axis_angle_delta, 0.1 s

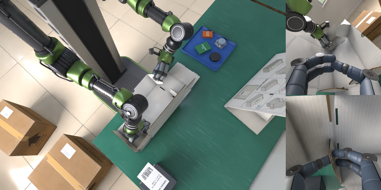R 504 -222 46, 19 7 -98, 0 100 7, 0, tips 0 -8 129, 12 6 129, -12 11 131. L 414 -3 143, 22 -90 -37, -58 18 -79, 0, tips 0 4 127, 12 -4 129, -12 -4 129. Base. Camera 627 -229 846, -29 18 -94, 76 64 -11

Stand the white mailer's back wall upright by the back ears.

right position: 0.0 0.0 -0.3; rotation: -0.21 0.36 -0.91 0.3; thumb: 0.0 0.6 -0.3; index: 0.0 -0.3 -0.1; middle: 0.0 -1.1 -0.6
left position: -1.0 -1.0 0.4; rotation: -0.68 0.54 0.49 18.2; gripper: 0.0; thumb: 0.0 -0.2 0.0; index: 0.0 0.1 0.0; middle: 0.0 0.2 0.0
base: 0.0 0.0 0.0
